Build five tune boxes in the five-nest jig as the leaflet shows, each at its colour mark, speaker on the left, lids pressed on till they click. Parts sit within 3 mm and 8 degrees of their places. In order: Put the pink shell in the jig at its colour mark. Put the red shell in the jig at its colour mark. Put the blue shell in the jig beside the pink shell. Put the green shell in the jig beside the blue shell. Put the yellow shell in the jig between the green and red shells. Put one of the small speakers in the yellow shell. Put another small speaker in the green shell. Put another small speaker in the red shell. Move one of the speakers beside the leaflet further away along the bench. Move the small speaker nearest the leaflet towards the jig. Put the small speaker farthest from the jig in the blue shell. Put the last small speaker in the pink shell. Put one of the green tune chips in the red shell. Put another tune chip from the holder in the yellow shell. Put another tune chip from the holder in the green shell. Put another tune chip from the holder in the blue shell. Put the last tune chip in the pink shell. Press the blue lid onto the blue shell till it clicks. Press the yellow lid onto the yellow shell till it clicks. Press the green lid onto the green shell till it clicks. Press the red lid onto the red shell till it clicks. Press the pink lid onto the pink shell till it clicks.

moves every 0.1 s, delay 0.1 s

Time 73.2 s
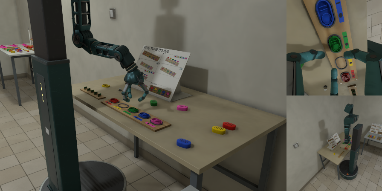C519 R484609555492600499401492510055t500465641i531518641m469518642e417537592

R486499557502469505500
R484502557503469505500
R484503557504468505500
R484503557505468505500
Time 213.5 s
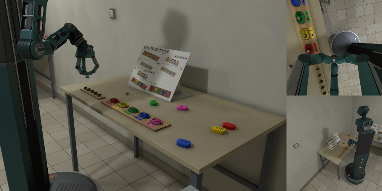C519 R427581564508597476400509503009t500487636i511506636m488507636e379540519

Ri499498499m501498499
Ri499498499m501498499
Ri499498499m501498499
Ri499498499m501498499
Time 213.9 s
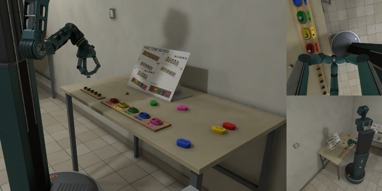C519 R427581565508597476400509503009t500487636i511506636m488507636e381540519

Ri499498499m501498499
Ri499498499m501498499
Ri499498499m501498499
Ri499498499m501498499
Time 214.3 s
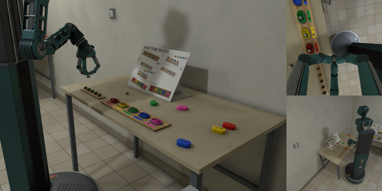C519 R427581565508597476400509502009t500487636i511506636m488507636e381540519

Ri499498499m501498499
Ri499498499m501498499
R501500500i499498499m501498499
R508503498500502500500i499498499m501498499
R516507496501505500500i499498499m501498499
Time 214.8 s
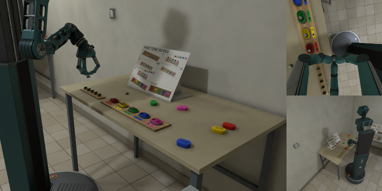C519 R427581565508597476400509502009t500487636i511506636m488507636e381540519

R526511493502507500500i499498499m501498499
R535514489502509500500i499498499m501498499
R541516486503510500500i499498498m501498499
R545517484504511500500i499497498m502498498
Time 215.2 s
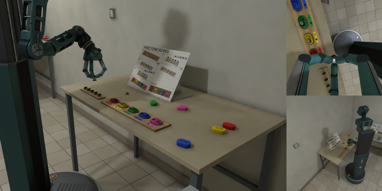C519 R438585562505597477401508512009t500487636i511506636m488507636e377541526

R547518481504511500500t500502499i498497498m502497498
R549519477504510500500i498497499m502497499
R550519475504510499500i498497499m502497499
R549518474505510499500i498497498m502497498
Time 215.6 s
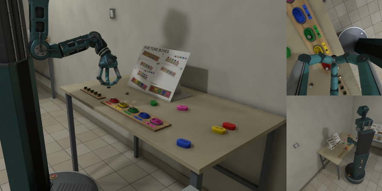C519 R457593554501599483404505528009t500487636i511506636m488507636e381543539

R548517473505509499500i498497498m502497498
R548517472505508499500i498497498m502497498
R547517472505508498500i498497498m502497498
R546517471504508498500i498497498m502497498
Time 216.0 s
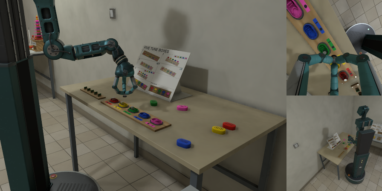C519 R478601543499600491409503542009t500487636i511506636m488507636e397544545

R541518474504507499500t500503499i498497498m502497498
R533519479505505499500i498497498m502497498
R522517486504504499500i498497498m502497498
R512513493502502499500t500502498i498497498m502497498
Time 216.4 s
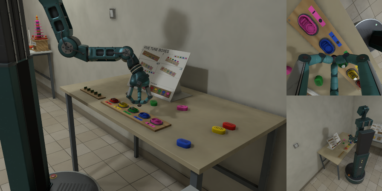C519 R495609532499600498414500551009t500487637i511506636m488507636e415541544

R504507498i498497498m502497498
R500503500500500499500i499497498m502497498
Rt500502499i499498499m502498499
Ri499498499m502498499
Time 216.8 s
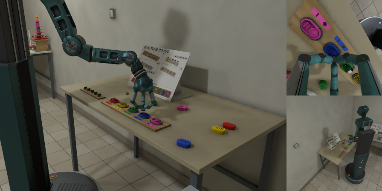C519 R498612530500600500415500552009t500487636i511506636m488507636e419539543

Ri499498499m502498499
Ri499498499m502498498
Ri499498499m502498498
Ri499498499m502498498
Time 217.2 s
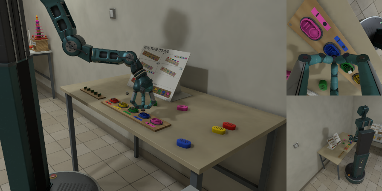C519 R498612530500600500415500552009t500487636i511506636m488507637e419539543

Ri499498499m502498498
R500502500i499498499m502498498
R500505501499500500500i499498499m502498498
R500506501i499498499m502498498
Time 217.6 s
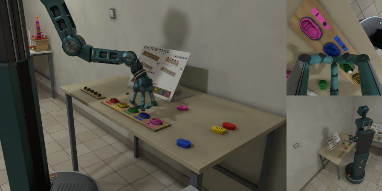C519 R498613530500600500415500552009t500487636i511506636m488507636e419539543

R500506500499500500500i499498499m502498498
R500507500i499498499m502498498
R501507500i499498499m502498498
R500506500i499498499m502498498
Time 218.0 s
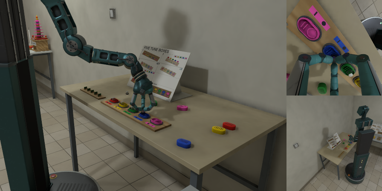C519 R498616530500600499415501552009t500487636i511506636m488507636e420539543

R500505500i499498499m502498498
R499505500i499498499m502498499
R500504500i499498499m502498499
Ri499498499m502498499
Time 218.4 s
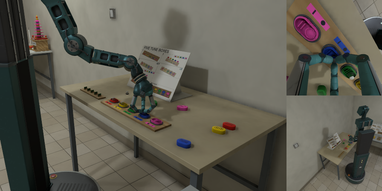C519 R498618530500600499415501552009t500487636i511506636m488507636e421539543

Ri499498499m502498499
Ri499497498m502497498
Rt500502498i498497498m503497498
Rt500502499i498498499m502498499
Rt500501500i499499500m501499500
R500500500t500499500i501500500m499500500
Rt500498500i501501500m499501500
Rt500497500i502501500m498501500
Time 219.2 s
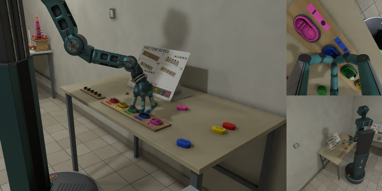C519 R498618530500600499415501552009t500487636i511506636m488507636e421539543

Rt500495500i506503500m495503500
Rm496502500
Rt500497500
hold
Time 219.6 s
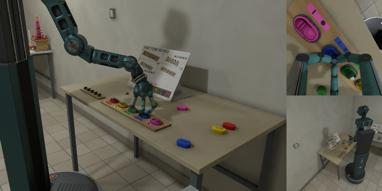C519 R498618530500600499415501552019t500482636i515509636m484509636e421539543

R500499500
R500496500
R499493500
R499489500
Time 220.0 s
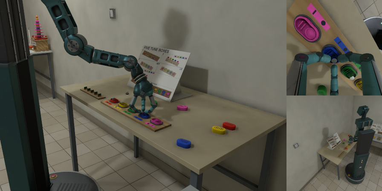C519 R498617530500600499415501552021t500481636i517510636m483510636e421539543

R500485501
R500481508499499500500
R498481518499498501500
R495486536499496502500
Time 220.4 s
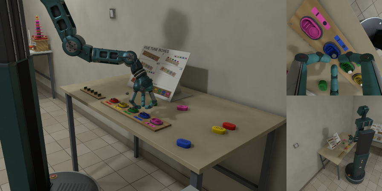C519 R498611531500600498415501552022t500481636i517510636m483510636e418540543

R493493551499494502500
R490498558499493502500
R488500558500492502500
R486501558501492502500
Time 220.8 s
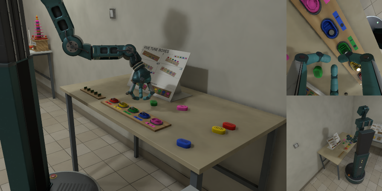C519 R495607550498600496411500545022t500481636i517510636m483510636e416540549

R485501557501492501500
R485501557501492501500
R485501557501492501500
R484501557501492500500
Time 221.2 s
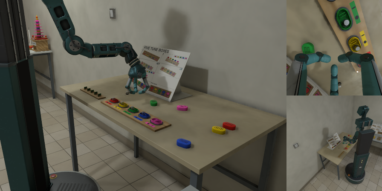C519 R489608575497600496406498534022t500481636i517510636m483510636e415540555

R483501557501492500500
R483499557502492499500
R483499556502492499500
R483502551502492499500
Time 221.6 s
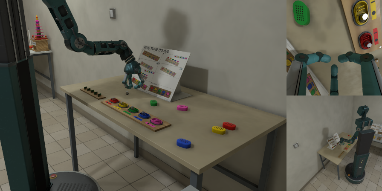C519 R482608600498600496403499523022t500481636i517510636m483510636e415538564

R484505544502493499500
R488510529502495499500
R493513516502497499500
R497510506
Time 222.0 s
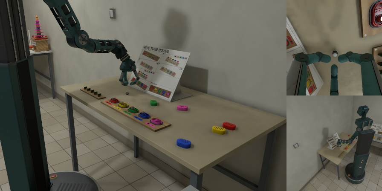C519 R475610618500600498401501513022t500481636i517510636m483510636e416535573

R499503501
R500500499
hold
hold
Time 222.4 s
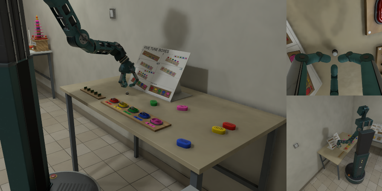C519 R474613620501600499401501512022t500481636i517510636m483510636e416535574

R499505499
R499509499501499501500
R499512499
R499513499
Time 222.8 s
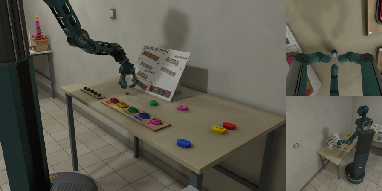C519 R474615619500600500401500511022t500481636i517510636m483510636e416535574

R499514499
R500512500
R500509500
R500506500
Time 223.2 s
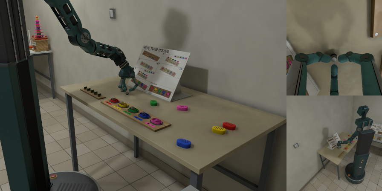C519 R474620619500600500401499511022t500481636i517510636m483510636e418533576

hold
hold
hold
R500500500t500505500i496498500m504498500
hold
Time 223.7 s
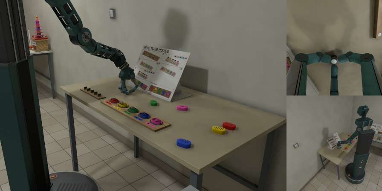C519 R474622619500600500401500511022t500481636i517510636m483510636e419533577

Rt500505500i496498500m504498500
Rt500504500i496497500m504498500
Rt500504500i496498500m504498500
Rt500499500i499500500m501500500
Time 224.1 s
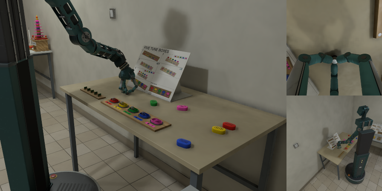C519 R474622619500600500401500511012t500487636i513507637m487507636e419533577

Rt500500498i497498497m503499497
Rt500501498m503498497
Rt500503498i496498497m504498497
Ri497498499m503498499
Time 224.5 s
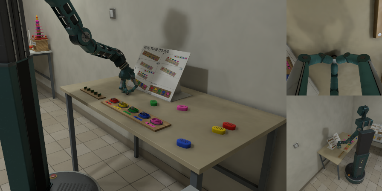C519 R474622619500600500401500511010t500487635i512507636m489507635e419533577

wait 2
R500497500t500502499
R500493500
R500488500
R500485498
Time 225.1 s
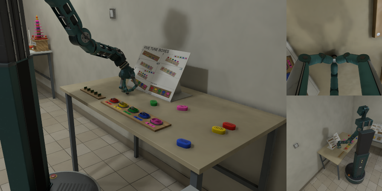C519 R474620619500600500401500511009t500487636i511507636m489507636e418533576

R505480493499502500500
R511477485498503501500
R520476470497505502500
R526479454497507502500
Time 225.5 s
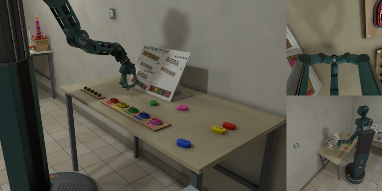C519 R476612616500600499401500513009t500487636i511507637m489507636e416535572

R528488445498508502500
R527496442499508502500
R525501440499508501500
R524502440499508501500
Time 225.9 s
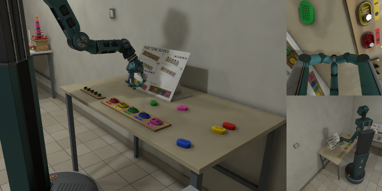C519 R487606594496600497403497524009t500487636i511507637m489507636e419537563

R523501440499507500500
R523500439499507500500i497497497m502498498
R521500439500507500500
R521500438500507499500
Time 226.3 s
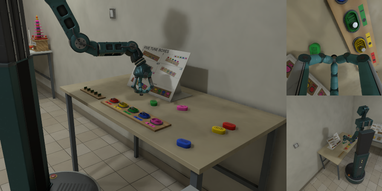C519 R497607568494600497406496535009t500487636i511507637m489507636e422537555

R520499438500507499500i497497497m502497498
R519498438500507499500i497497498m502497498
R517498438500507498500i498497498m502497498
R516499439500506498500i498497498m502497498
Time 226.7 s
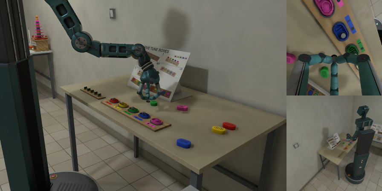C519 R505607542495600499410496544009t500487636i511507636m489507636e428536547

R513504443500506498500i498497498m502497498
R509510451500505497500i498497498m502497498
R505514466500503497500i498497498m502497498
R502514482500501497500i498497498m502497498
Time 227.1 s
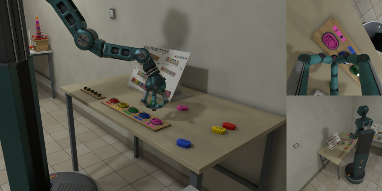C519 R511609518497600500415498552009t500487636i511507636m489507636e435531537

R500509493i498497498m502497498
Ri498497498m502497498
Ri498497498m502497498
Ri498497498m502497498
